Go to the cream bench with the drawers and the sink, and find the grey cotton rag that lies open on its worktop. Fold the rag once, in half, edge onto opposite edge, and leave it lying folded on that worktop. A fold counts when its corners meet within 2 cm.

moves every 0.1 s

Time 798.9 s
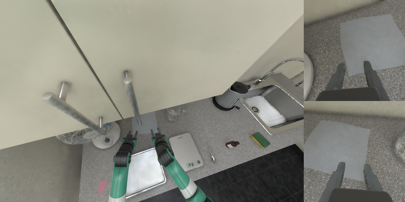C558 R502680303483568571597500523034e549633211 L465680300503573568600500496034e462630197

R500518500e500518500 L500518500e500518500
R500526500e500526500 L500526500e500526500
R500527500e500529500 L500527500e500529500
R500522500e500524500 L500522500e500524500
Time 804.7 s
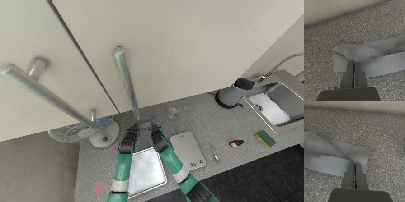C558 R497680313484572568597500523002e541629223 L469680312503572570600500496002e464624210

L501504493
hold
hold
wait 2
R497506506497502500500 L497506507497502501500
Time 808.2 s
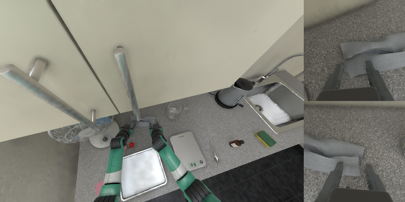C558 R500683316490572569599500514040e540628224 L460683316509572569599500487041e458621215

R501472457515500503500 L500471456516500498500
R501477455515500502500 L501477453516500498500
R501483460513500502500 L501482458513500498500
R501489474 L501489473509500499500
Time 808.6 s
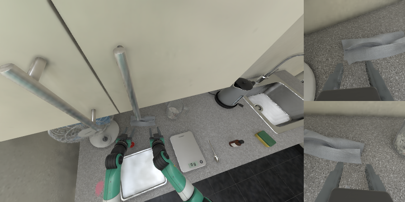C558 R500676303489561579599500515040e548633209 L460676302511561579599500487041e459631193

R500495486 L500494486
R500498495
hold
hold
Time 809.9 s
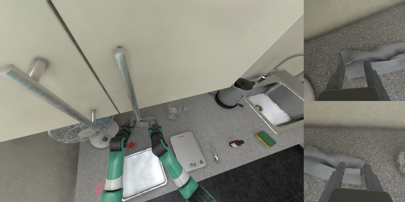C558 R497671316487563577599500517034e542630220 L462671315507572569599500489035e460623212

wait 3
R500500500
hold
hold
R500502500 L500503500
R500509500e500509500 L500509500e500509500
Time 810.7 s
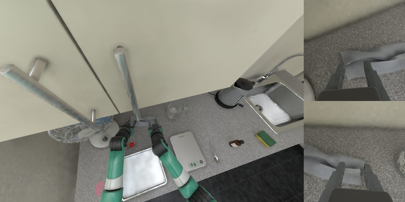C558 R497671316486563577598500518034e542630220 L463671315507572569599500489035e460623212

R500519500e500518500 L500519500e500518500
R500527500e500526500 L500527500e500526500
R500530500e500529500 L500529500e500529500
R500526500e500528500 L500526500e500528500
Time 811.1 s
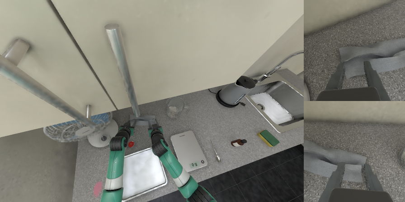C558 R497672316486563577598500518034e542630220 L463672315507572569599500489035e460623212

R500517500e500520500 L500517500e500520500
hold
hold
hold
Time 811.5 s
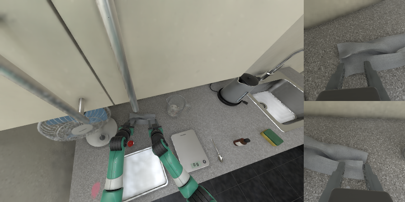C558 R497671316486563577598500518034e542630220 L463671315507572569599500489035e460623212

R500501500
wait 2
R498508505496500499500 L500508505503500499500
R495515509492500499500 L499515510505499499500
R495520509490500498500 L499520510502499499500
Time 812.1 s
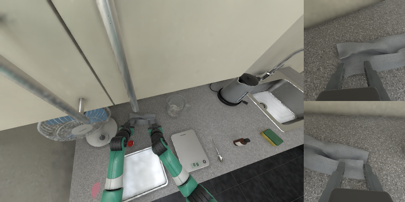C558 R497673317487565575598500518034e541629222 L463673316508570571599500489035e460623212

R496520506490500498500 L499519507498499500500
R499516502493500499500 L500515503
R499511501495500499493 L501512500497500500493
R498506500498500500500 L502507500
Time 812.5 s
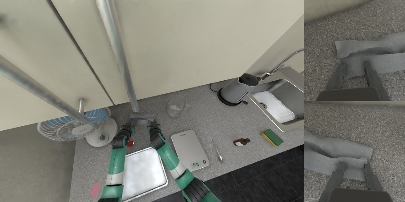C558 R496678319488572569598500517034e538626227 L462678318507571570600500490035e460621216

R495503499499500500490 L504504499499500500486
R494501498500500500490 L506503498
R494501498500500500490 L507503497499500500490
R494501498499500500493 L508503497498500500490
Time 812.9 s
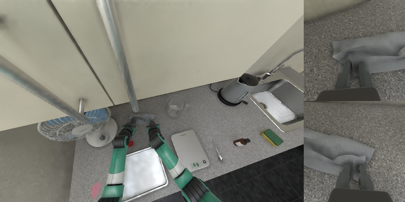C558 R495679319488572569598500518014e537626227 L464678318507572569600500490011e461621216

R494501498498500500493 L507503497498500500495
R494501498498500500495 L508503498498501500495
R495501498 L507503498
R496501499499500500495 L505503498498500500495
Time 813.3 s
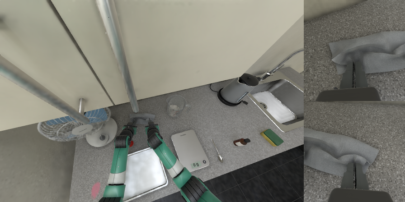C558 R493679318488573568598500517002e536625228 L466679318507572569599500490003e462620216

hold
L502503498499500500500
hold
hold
hold
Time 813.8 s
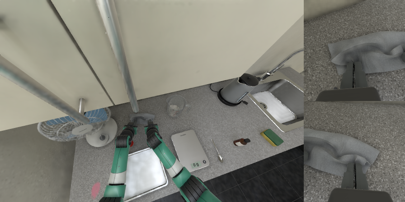C558 R492679318488573567598500517002e535625228 L466679318507572569599500490002e462620216

R500492498505500501500 L500493499504500499500
R500481498509500501500 L498482500509500499500
R500464499515499502500 L497464502514499499500
R500450502517498503500 L495450506517498499500
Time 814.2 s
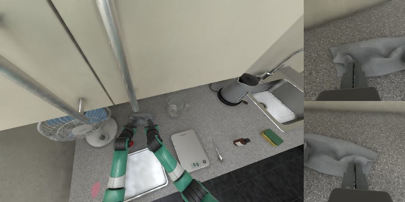C558 R492672318487566574598500518002e537627225 L466672318507566575600500490002e462623213

R500441504519497504500 L495441507519497498500
R500438503519497504500 L495438507519497498500
R500439502518497504500 L496439505518497499500
R500446502515497503500 L497446506515497499500
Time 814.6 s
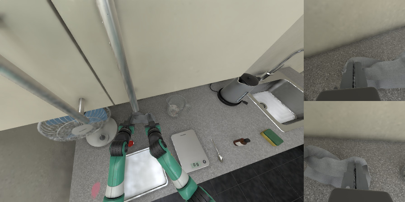C558 R492654319482550584598500521002e541630220 L464654320506551586600500493002e461626207

R500471511506497501500 L499471512506497500500
R501499520497497499500 L500499521497497500500
R501522530488498497500 L501522530488497501500
R502532534484499496500 L502532534484498501500
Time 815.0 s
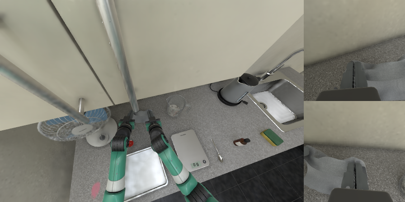C558 R492653325480553583597500524002e540628223 L464653327503552585600500496002e462624211

R502532531483499496500 L502532531483499501500
R501529527484500497500 L502529526484500500500
R501526522486500497500 L501526522485500500500
R501523514488501497500 L500524513487501500500
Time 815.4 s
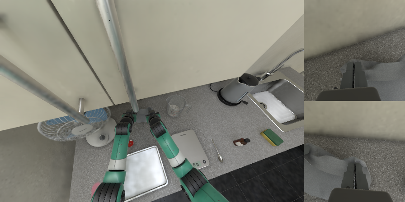C558 R493662333482566573597500524002e535622235 L465662336503566575600500497002e462611227

R501522502492502498500 L500522501491502500500
R500519489496503499500 L499520487495503500500
R499515476500504500500 L499517476500504500500
R498511470504504501500 L499512470503504500500
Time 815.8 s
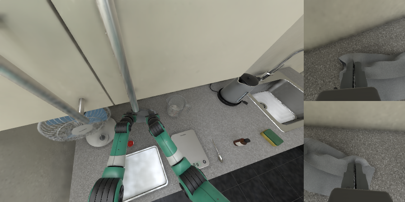C558 R493667330485570570598500521002e534620237 L465667332505569572600499494002e462607231

R498508468505504501500 L499508467506504500500
R499506473505503501500 L499506472505504500500
L499503482
L499501492
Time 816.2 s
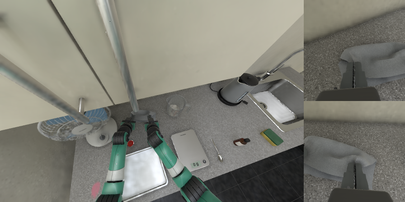C558 R492669322487566574598500518002e536625228 L464669324508566575599500490002e461619218

hold
hold
R500500499
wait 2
R500502500 L501502500
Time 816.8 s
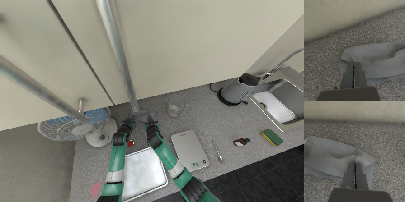C558 R492669322487566574598500518002e536626227 L464669324508566575599500490002e461619217

R502510500497501500500 L502509497497501500500
R505518500494502499500 L505518494495501500500
R506523501492502499500 L505524493492502501500
R505524501491502498500 L505525495491501501500
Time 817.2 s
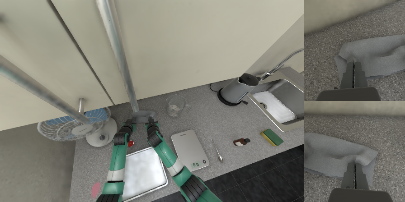C558 R493674322488570571599500516002e536625229 L466674322509570571599500488002e461619218

R503521500491501498500 L502520497491501501500
R501516500492501499500 L501515499492500501500
L500509499
R500505500
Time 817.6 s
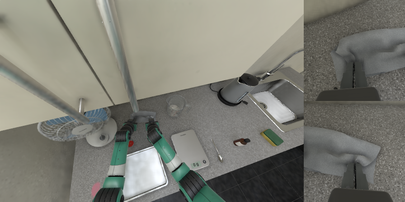C558 R494679323490575565599500515002e534622233 L466679322508575566599500488002e461615223

hold
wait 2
R501502499500500500511 L500503499499500500511
R502503499500500500521 L499503499499500500521
R504503499 L497503499
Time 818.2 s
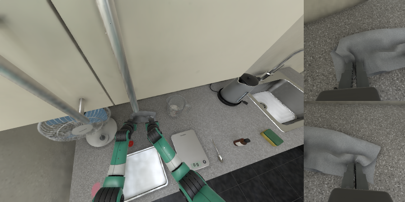C558 R494679323490575565599500515007e534622233 L466679322508575566599500488013e461614223

R506503499500500499525 L494503498500500500519
R508502499 L492503497
R510502498501500500508 L491503497501500500508
R511502499 L490503497
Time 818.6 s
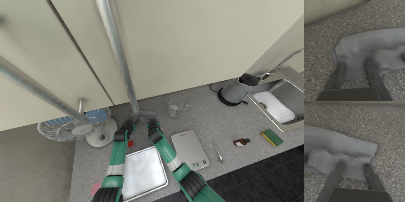C558 R495679323490575566599500515040e535623232 L464679322508575566599500488039e460615223

R511502499 L490503497
R511503499 L490503498
R510501499 L491502498500500500500
R507495498502500500500 L493496497502500500500
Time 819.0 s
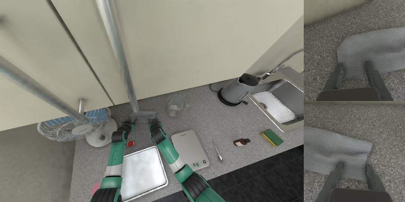C558 R498679323489574566599501515040e537624231 L461679322508574567599500488040e459615223

R505487495506500500500 L495488494506500499500
R502476486512500501500 L498477486512500498500
R501467475517500502500 L500467476517500498500
R501465462519500503500 L501465462519500498500
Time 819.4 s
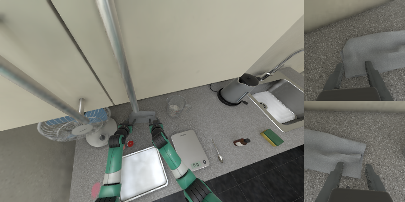C558 R499673320489568573599500515040e540628224 L460673319509567573599500488040e459622214

R502467454520500504500 L501466453520500498500
R502473453517500503500 L501473452517500498500
R501481458514500502500 L501480457514500498500
R501488472509500501500 L501488471
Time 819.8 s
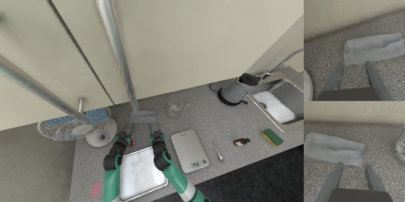C558 R500664306487553584599500515040e548633209 L460664305510553584599500488040e460632193

R500494485 L500494484506500499500
hold
hold
L500500499500500500500
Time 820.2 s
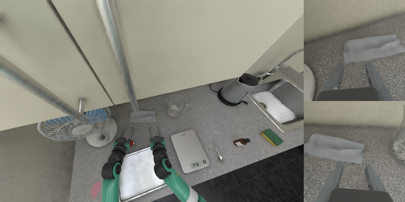C558 R500663302487549586599500515040e551634206 L460663301511548587599500488040e460633187

hold
hold
hold
R497499511498500500500 L502498514496499500500
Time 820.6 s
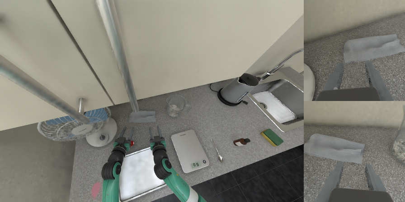C558 R500663302487549586599500515040e551634206 L460663301511549587599500488040e460633187

R495497523496499500500 L505496529492498501500
R492495537495499499500 L507493546488497501500
R491493545494498499500 L509491555485497502500
R490493547494498499500 L509490558484496502500
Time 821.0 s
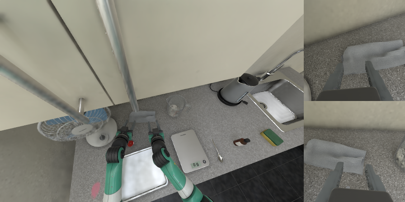C558 R498662312486554583599500516040e546632213 L463661314508559580600500490040e460629201

R490493547494498499500 L509490558483496501500
R491494540495498499500 L508490550485496501500
R493495532496498499500 L506492539488497501500
R496497519497499500500 L504495524
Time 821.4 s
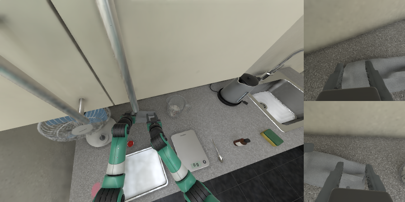C558 R495660325485558580598500518040e539628225 L465658330504571571600500495040e462614224

hold
R499500503
hold
hold
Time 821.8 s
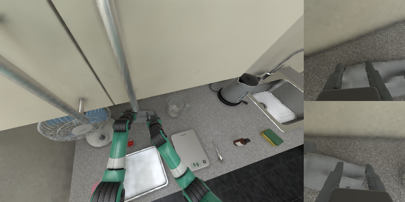C558 R495660326485559579598500519040e538626227 L465658332504572570600500495040e462610228

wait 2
R500505500e500506500 L500505500e500505500
R500513500e500514500 L500514500e500514500
R500523500e500523500 L500524500e500522501
R500529500e500528500 L500529500e500527500
